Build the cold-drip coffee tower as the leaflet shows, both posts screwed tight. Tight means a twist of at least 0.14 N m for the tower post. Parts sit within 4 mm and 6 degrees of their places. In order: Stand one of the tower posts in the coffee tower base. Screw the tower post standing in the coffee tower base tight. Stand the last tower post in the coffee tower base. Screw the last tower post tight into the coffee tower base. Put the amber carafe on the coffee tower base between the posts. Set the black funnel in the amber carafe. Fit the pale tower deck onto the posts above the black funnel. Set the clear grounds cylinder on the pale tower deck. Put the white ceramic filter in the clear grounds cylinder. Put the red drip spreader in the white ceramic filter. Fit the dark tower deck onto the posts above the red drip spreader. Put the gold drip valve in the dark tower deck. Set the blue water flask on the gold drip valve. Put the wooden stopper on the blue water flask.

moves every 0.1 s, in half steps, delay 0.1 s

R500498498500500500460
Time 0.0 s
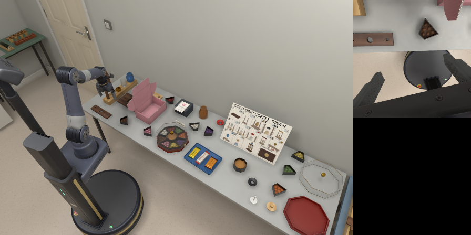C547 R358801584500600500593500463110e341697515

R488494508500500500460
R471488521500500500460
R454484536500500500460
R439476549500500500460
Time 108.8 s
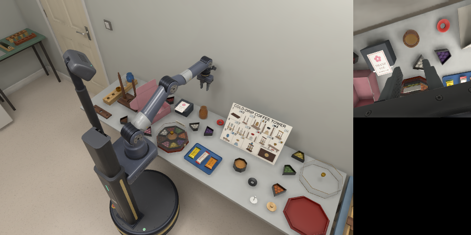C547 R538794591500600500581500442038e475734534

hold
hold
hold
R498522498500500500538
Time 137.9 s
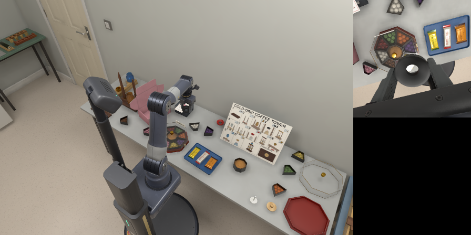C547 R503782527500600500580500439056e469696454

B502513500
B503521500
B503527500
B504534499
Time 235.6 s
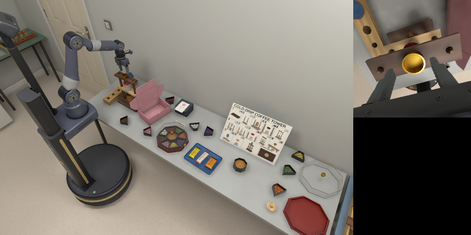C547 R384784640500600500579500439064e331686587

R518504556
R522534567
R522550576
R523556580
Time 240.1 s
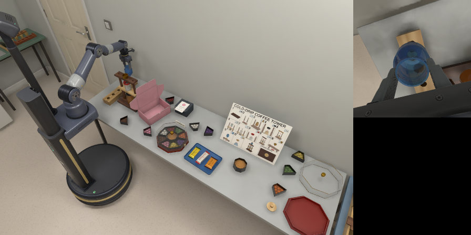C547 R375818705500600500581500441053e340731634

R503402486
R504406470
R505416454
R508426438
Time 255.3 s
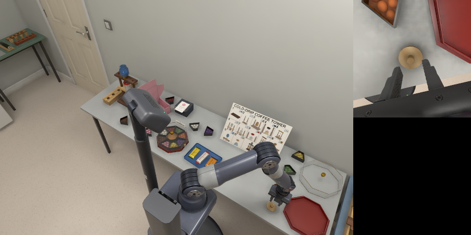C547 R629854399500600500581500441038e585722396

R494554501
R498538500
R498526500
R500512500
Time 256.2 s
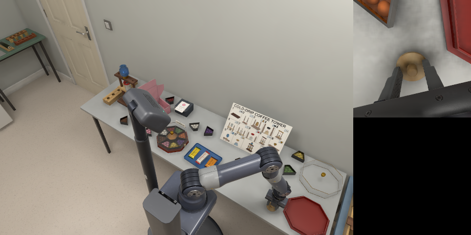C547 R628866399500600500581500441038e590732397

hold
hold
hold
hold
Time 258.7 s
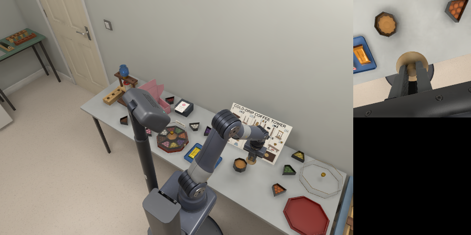C547 R593801443500600499580499441016e539685411

R443450572
R443452574
R441452574
R443452574
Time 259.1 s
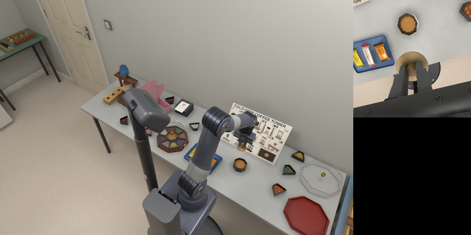C547 R580790460501600499580499440016e529682412

R443450572
R443450572
R441450572
R441450574
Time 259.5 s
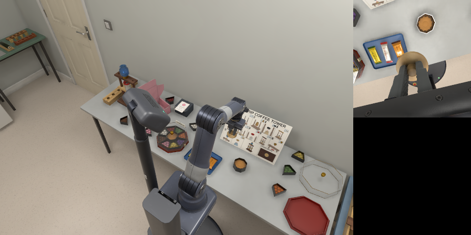C547 R567779476501600499580499440016e524682415

R443452572
R443450574
R443450574502502500500
R443452572
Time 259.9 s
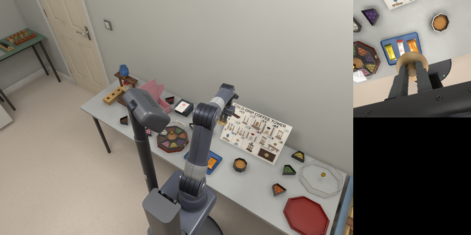C547 R555769492501600499580499440016e520683420

R443452572
R449456565
R457462555
R465468542
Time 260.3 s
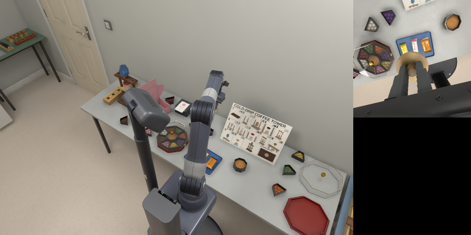C547 R542758508501600500579499439016e518686428

R476478530
R487486516
R495494505
hold
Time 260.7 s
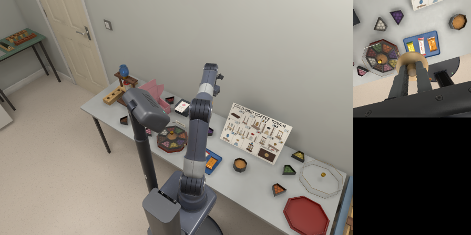C547 R536754515501600500579499439016e516688433

hold
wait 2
R503498494
hold
hold
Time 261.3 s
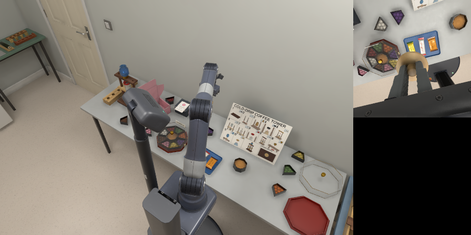C547 R536753515501600500579500439016e516688433

hold
B500501500
B500505500
B500510500
B501516500
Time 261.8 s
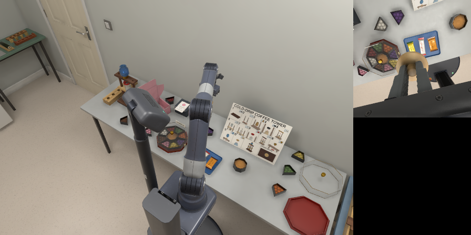C547 R536753516501600500579500439016e516688433

B501522500
B501528500
B502534500
B502538500
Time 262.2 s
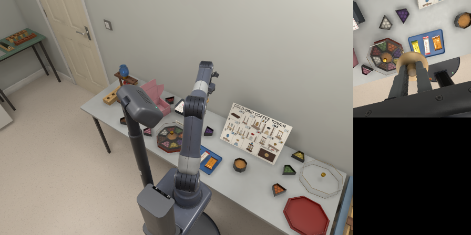C547 R529753521500600500579500439016e509688439

R500500498 B502543500
B502547500
B502553500
B502556500
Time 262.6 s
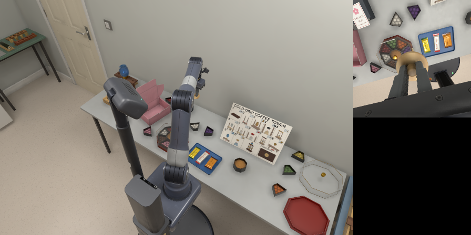C547 R515753533500600500579500439016e494688450

B503561500
B503563500
B503565500
B503569500
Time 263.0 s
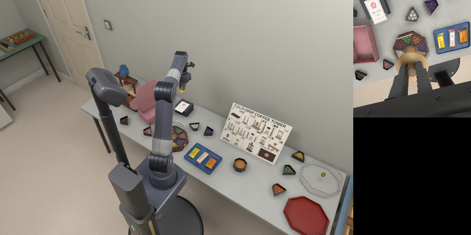C547 R494754549501600500579500439016e474688466

B503571500
B503573500
B503573500
B503574500
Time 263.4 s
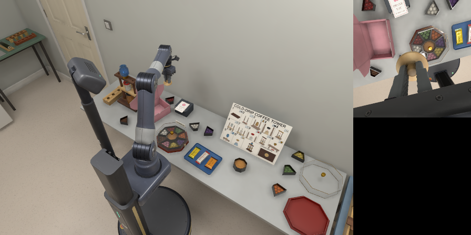C547 R470754568501600500579500439016e450688485

R500498498 B503574500
B504575500
B504573500
B503572500
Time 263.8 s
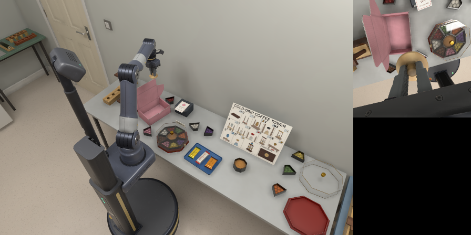C547 R445753588501600500579500439016e425688506

B503570500
B503569500
B503567500
B503562500
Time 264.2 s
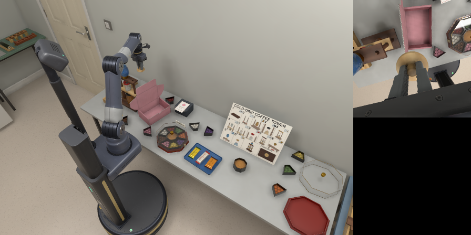C547 R421753607501600500579500439016e401688525

B503559500
B502556500
B502552500
B502548500
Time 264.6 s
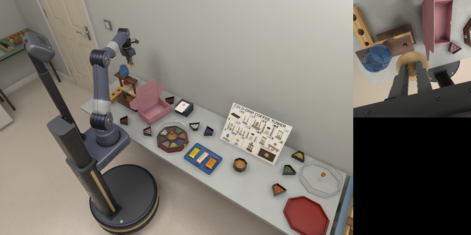C547 R401754624501600500579500439016e381688541

B502542500
B502538500
B501532500
B501527500
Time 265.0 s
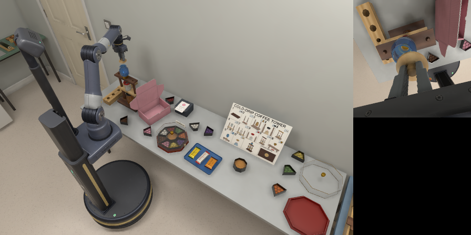C547 R386753635501600500579500439016e366688553

B501521500
B501516500
B500510500
hold
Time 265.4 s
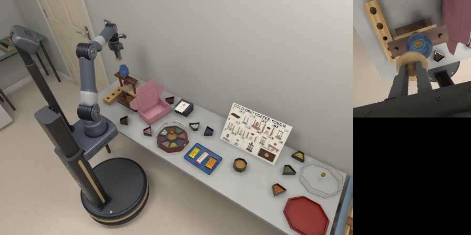C547 R378754642501600500579499439016e358688559

hold
hold
hold
hold
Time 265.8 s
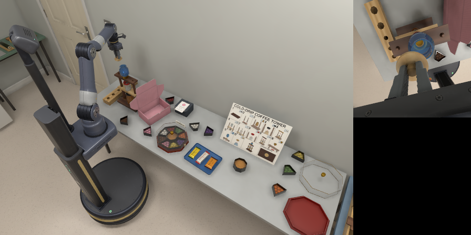C547 R378753642501600500579500439016e357688559

R516498489
R532498480
R532508480
R523520484
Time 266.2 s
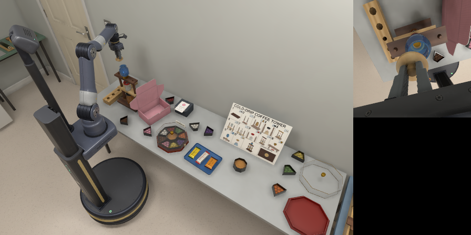C547 R381753640501600500579500439016e358687558

R512524490
R505520495
hold
R500502498
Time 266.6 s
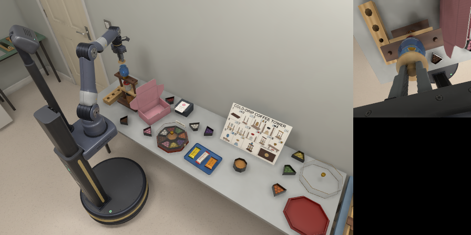C547 R384758638501600500579500439016e359687558

hold
hold
R498518498
R498536500
R500536500
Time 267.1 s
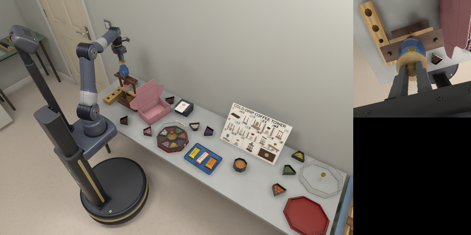C547 R384760638501600500579500439016e359687558

R500528498
R501522496
R501518496
R500516498500498500500
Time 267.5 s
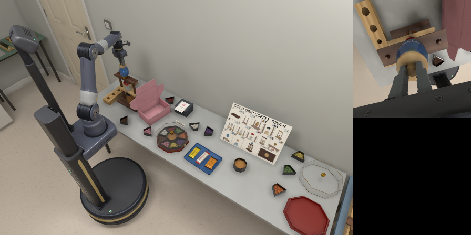C547 R384767639501600500579500439016e360688560

R500522498
R500526498
R500530498
hold
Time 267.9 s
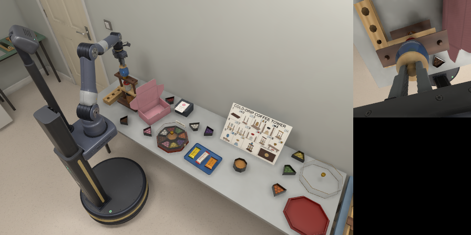C547 R384769639501600501580500440016e360688560

hold
R500518498
R501512496
R501506496
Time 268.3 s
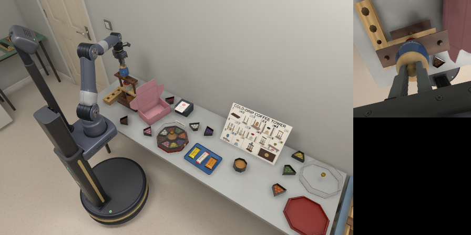C547 R384769639501600501580500440016e360688560

R500502498
R500500498
hold
hold
R501500496500500500540
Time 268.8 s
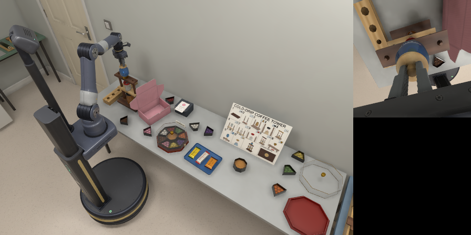C547 R384769639501600500580500440016e360689560

hold
hold
hold
hold
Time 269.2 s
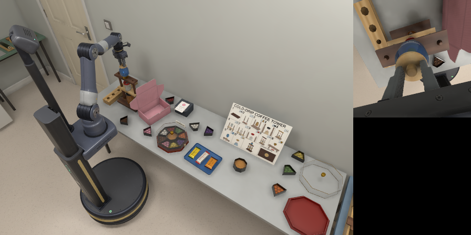C547 R384769639501600500580500440035e360688560

hold
hold
hold
R499488496
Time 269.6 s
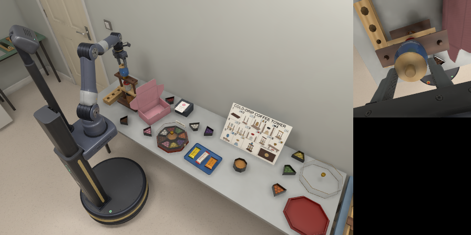C547 R384769639501600500580500440056e360688560

R497464493
R494448480
R488448459
R478462433
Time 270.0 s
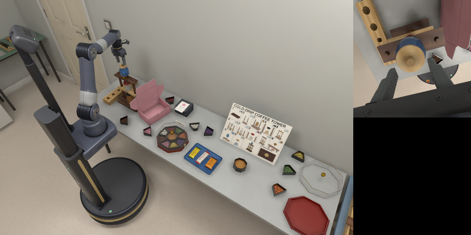C547 R383762636501600500580500440056e359687557

R471480411
R467494398
R466498393
R470500404
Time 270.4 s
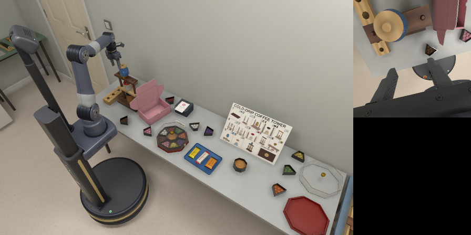C547 R376758617501600501580500440056e354680540

R474500415
R478500433
R485500452
R493500474
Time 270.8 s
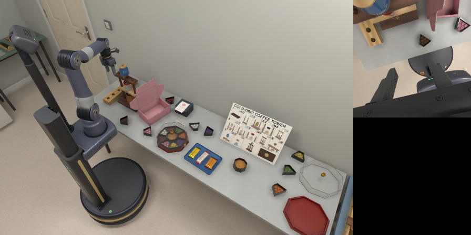C547 R371758600501600501580500440056e349676523

R498500489
hold
hold
hold
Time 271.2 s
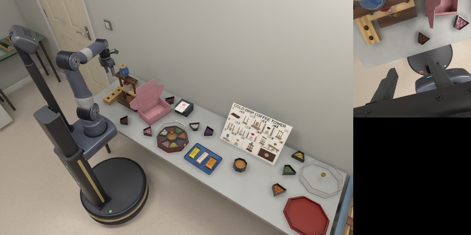C547 R370758598501600500580500440056e348676519

hold
hold
hold
hold
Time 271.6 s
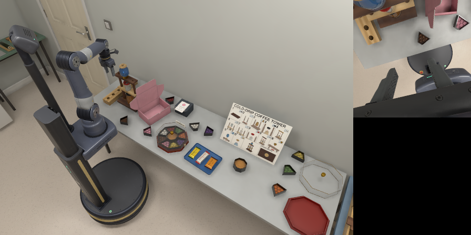C547 R370758598501600500580500440056e348676520

hold
hold
hold
hold
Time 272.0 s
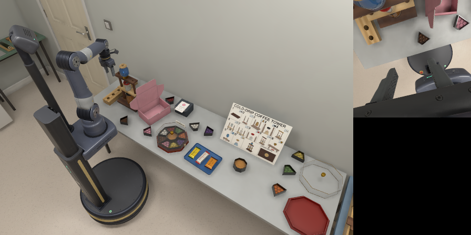C547 R370758598501600500580500440056e348676520

done
